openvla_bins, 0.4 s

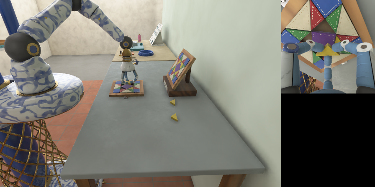R -78 -67 996, 2 88 48, 39 43 -81, 21, tips 0 -19 132, 16 9 132, -16 9 132. Base. Camera 470, -1 -87 -49

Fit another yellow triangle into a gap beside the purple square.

140 122 155 129 144 138 10 128 128 128 128 128 128 128 128 128 128 128 128
